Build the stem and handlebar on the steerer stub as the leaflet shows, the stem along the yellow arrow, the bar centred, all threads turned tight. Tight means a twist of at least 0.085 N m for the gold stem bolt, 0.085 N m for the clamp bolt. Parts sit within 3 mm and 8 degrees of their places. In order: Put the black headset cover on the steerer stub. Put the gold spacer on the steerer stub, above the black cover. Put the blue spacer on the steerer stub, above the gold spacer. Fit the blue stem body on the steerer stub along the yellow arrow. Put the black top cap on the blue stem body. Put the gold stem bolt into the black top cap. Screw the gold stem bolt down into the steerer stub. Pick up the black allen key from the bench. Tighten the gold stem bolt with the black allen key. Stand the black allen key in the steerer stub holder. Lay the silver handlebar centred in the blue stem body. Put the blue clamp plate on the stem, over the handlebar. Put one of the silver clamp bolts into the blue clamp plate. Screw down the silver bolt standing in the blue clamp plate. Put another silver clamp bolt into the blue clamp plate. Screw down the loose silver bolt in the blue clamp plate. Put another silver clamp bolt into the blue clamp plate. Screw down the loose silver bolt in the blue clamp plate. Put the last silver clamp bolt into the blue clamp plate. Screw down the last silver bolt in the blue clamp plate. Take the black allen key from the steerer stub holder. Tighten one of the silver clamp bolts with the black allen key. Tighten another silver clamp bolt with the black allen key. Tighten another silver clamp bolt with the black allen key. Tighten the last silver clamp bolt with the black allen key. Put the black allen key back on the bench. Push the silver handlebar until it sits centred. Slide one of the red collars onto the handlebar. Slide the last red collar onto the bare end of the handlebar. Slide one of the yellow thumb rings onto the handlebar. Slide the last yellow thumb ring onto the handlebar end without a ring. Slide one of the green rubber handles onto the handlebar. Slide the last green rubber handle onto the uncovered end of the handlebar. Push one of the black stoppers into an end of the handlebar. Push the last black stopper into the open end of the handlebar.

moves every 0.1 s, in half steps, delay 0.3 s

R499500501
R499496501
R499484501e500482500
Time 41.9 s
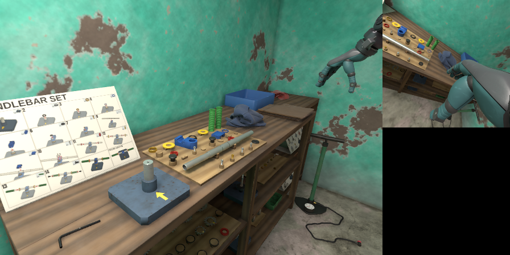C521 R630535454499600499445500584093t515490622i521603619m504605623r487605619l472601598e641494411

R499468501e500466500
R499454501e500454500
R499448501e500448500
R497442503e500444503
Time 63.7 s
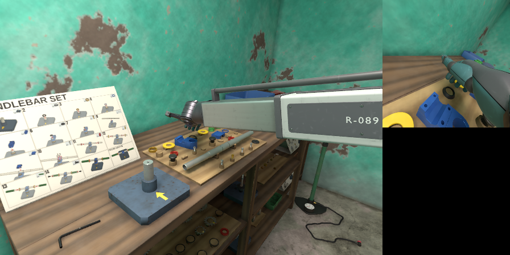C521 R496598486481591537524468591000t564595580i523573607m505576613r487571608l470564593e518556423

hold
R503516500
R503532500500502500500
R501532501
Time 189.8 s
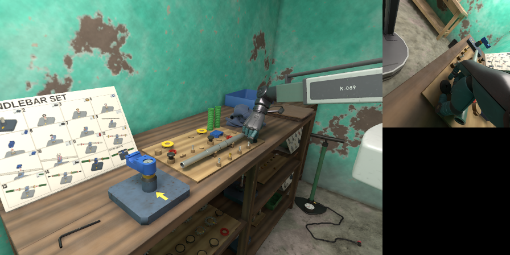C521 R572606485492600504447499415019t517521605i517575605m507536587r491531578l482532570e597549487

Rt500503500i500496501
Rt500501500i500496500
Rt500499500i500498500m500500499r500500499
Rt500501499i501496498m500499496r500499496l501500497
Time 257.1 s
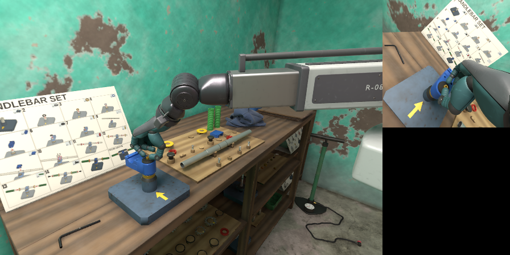C521 R471577389502600500404502527000t518534604i518562604m507536587r492531578l482532570e523524384

R497498503497400503500
R497498503496400501500
R497498500497398500500
R499498501497406500500
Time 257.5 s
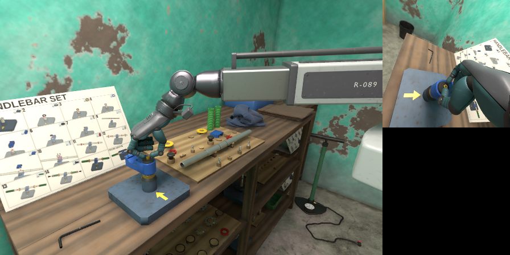C521 R470577389501600500412501453000t518534604i518562604m507536587r492531578l482532570e517524401

R500498503496442498500
R498498504496478498500
R500498503499496499500
hold
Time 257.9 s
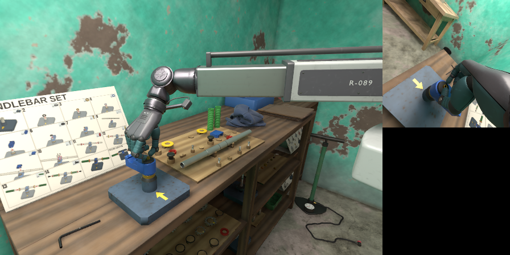C521 R470577389500600499456500410000t518534604i518562604m507536587r492531578l482532570e503524410

Rt500502500i500499500
Rt500505500i501496499
hold
Ri501496499
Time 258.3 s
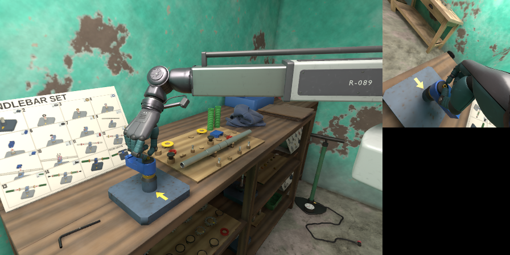C521 R470577389501600499458499409000t518534604i518562604m507536587r492531578l482532570e502524411

Rt500500501i500496499
Rt500497500i500496500
Ri500496500
Rt500502499i500499500m500500499
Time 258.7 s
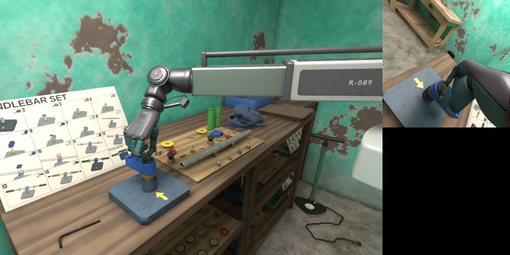C521 R470577389501600499458499409000t518538604i519557603m507536587r492531578l482532570e502524411

R500500503500506500500t501506498i501497498m500499496r500499496l501500498
R501500504500542500500i501497497m500498496l501499496
R504500504500580500500t500506497i501496497m500498496r500499496
R506500503500598500500m500498496r500499496l501499496
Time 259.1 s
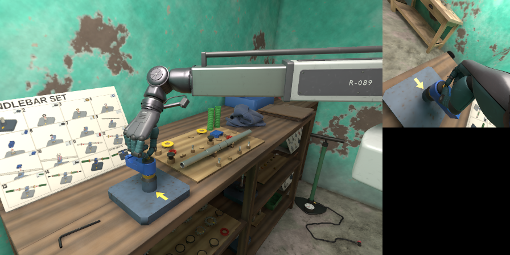C521 R470577389501600499456499410000t518537604i520554603m507536585r492531578l482532569e503524411

R504500502500602500500m500498496r500499496l501500496
R503500500501600501500t501505497m500499496r500499496l501500496
R503500500501600501500m500499496r500499496l501500496
R503500500501600501500m500499496r500499496l501500496
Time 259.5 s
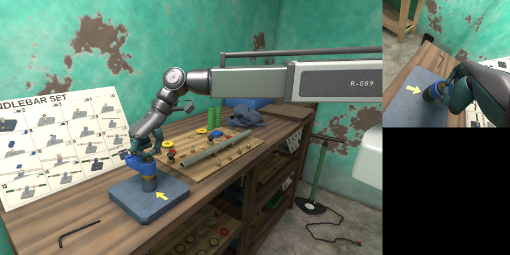C521 R470577390502600498409501458000t517538604i520555603m507533580r492530573l483531564e518524401

R501500499501600501500m500499496r500499496
R501500499501600501500m500499496r500499496l500500497
R500500497503602500500
R499500499503602500500m500500497r500500497
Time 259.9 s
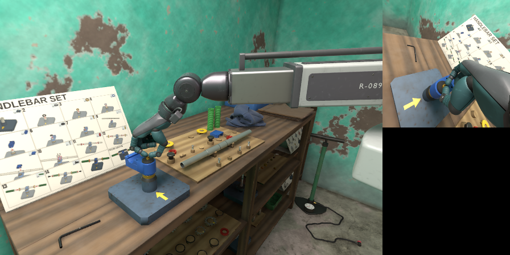C521 R471577390502600498405502532000t517538604i520555603m507532576r492528568l484531559e523524384

R499500499503602500500
R499500499501600499500
R497500500500600497500m500501498r500501498
R497500500500602497500
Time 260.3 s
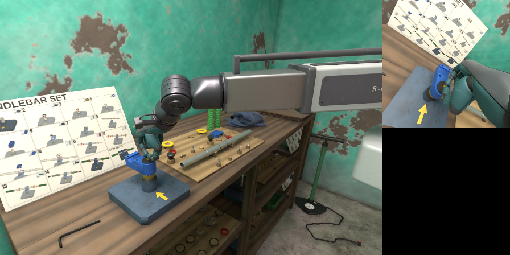C521 R472577389500600499454501589000t517538604i520555603m507532572r492528566l483531557e513524369

R497500500501594499500t501504498i500497498m500500499
R499500501501558499500t500501499i500499499m500500501r500499500
R497500503500522497500t500499500i501500500m500499501
Ri500501500
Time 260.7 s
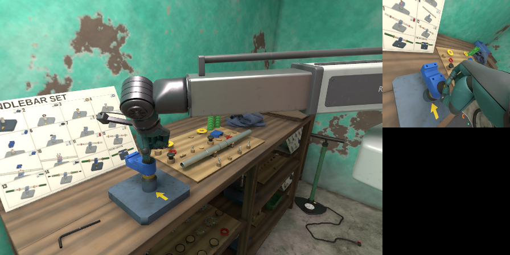C521 R472577389500600499526501597000t517538604i520555603m507533570r492529565l483531556e494524364

Rt500498500
Rt500498500i499502500
Rt500496501i499505501m500501503r500500503l500500506
Rt501497500i499505501m500502510r499502507l499500505
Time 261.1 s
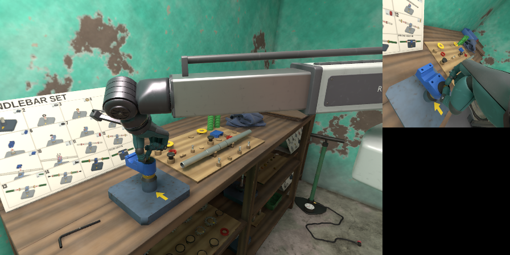C521 R471577389501600499535500594000t516537604i520556603m507532571r492528565l483531557e490524364

Rm500502508r499502507l499501509
Rt501500500r499501505l500500505
R503498503500492500500m500501503r500501503l500500503
R501498504500456500500m500501503r500501503l500501502
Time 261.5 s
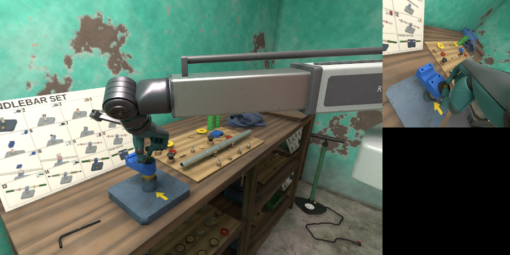C521 R471577389501600499535500594000t517534604i519561604m507533579r492529571l482531562e490524364

R501500504500420500500r500501503l500501502
R503500506500404500500m499501503r500501503l500501502
R503498506499400501500m499501503r500501502l500501505
R501498507499398501500m500501503
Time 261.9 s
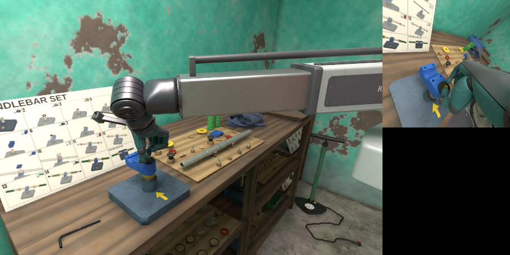C521 R472577389501600499504501600000t518534604i518561604m507534582r492530576l482532566e499524364

R500500506500398503500m500501503
R500500506498400504500
R500498506497400503500m500501502
R497498506497400503500
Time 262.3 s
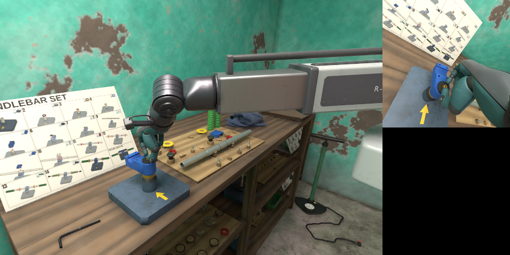C521 R472577390502600500434502575000t518534604i518562604m507535585r492531578l482532570e517524373

R496498507497400503500
R496498507497400503500
R494498505497398503500
R494498503497398503500
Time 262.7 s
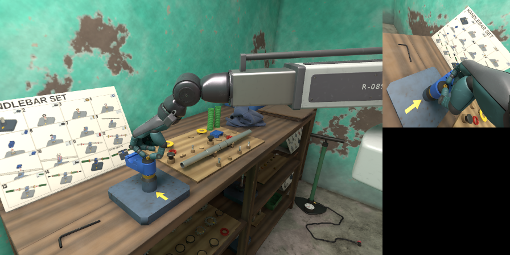C521 R471577390502600500400502509000t518534604i518561604m507536587r492531578l482532570e523524389

R493498501497400500500
R494498500497400500500
R496498501497406500500
R499498501497440500500
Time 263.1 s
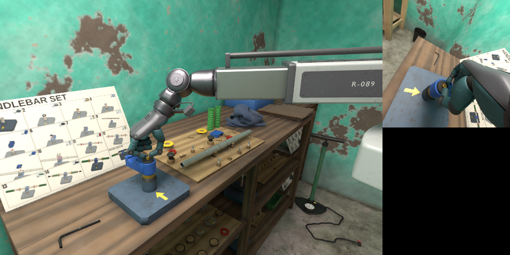C521 R470577390501600500422501437000t518534604i518561604m507536587r492531578l482532570e513524405

hold
hold
R500498503
hold
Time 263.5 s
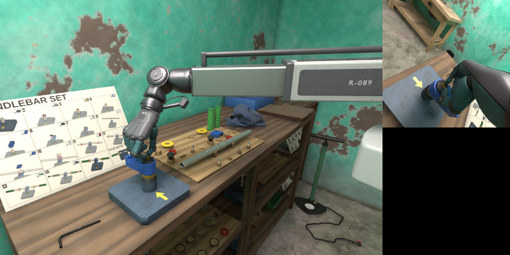C521 R469577390500600500458500409000t518534604i518561604m507536587r492531578l482532570e502524411

R503500500
R507500499t500502500i500499500
Rt500505500i501496499
hold
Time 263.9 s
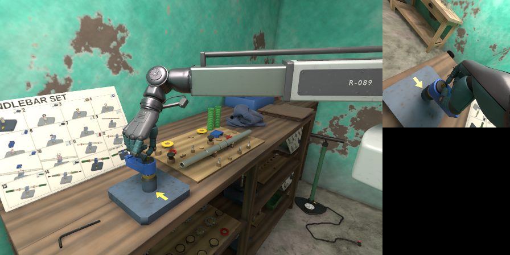C521 R469577389501600499457500410000t518534604i518561604m507536587r492531578l482532570e502524411

Ri501496499
Rt500498500i500496500
Ri500496499
Ri500498500
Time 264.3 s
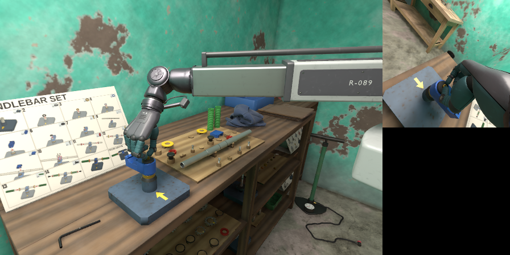C521 R470577389501600499457500410000t517538605i519558603m507536587r492531578l482532570e503524411

Rt500503498i500498498m500500499r500500498l500500499
R503498503499506499500t501506497i501496498m500498496r500499496l501499496
R501500504499542499500t501506497
R501500504500580500500m500498496r500499496l502499496
R506500503501596501500i501496497m500498496r500499496l502500496
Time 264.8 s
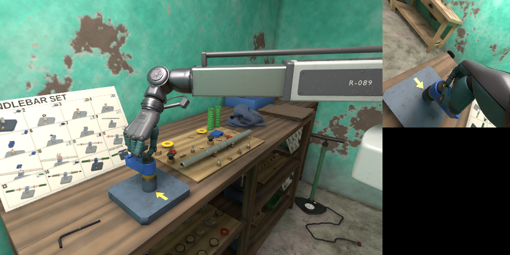C521 R470577389501600499457500410000t517536604i519555603m507536587r492531578l482532570e502524411

R504500502501600501500m500498496r500499496
R503500500500602500500m500499496r500499496l501499496
R503500500500602500500m500499496r500499496l500499496
R503500500501600501500i500495497m500499496r500499496
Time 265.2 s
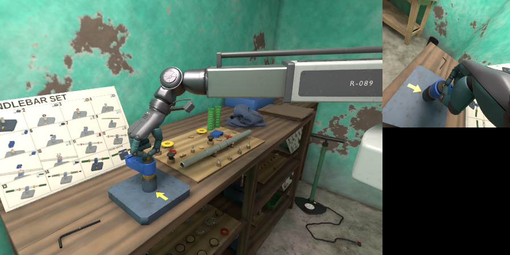C521 R470577390502600499419501441000t518538604i520555603m507534582r492530574l483531565e514524405

R501500499503600500500t500505498m500499496r500499496l500500497
R501500499503600500500m500499496r500499496
R501500499503600500500
R499500499503602500500m500500497r500500497l501501499
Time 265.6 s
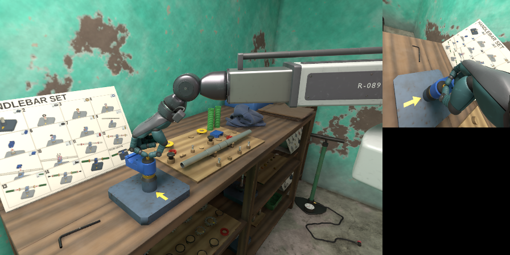C521 R471577390502600498403502523000t518538604i519555603m507532576r492529569l483530560e523524384

R499500499503602500500
R499500499503600500500
R499500499501600499500m500501498r500501497
R497502500500602497500
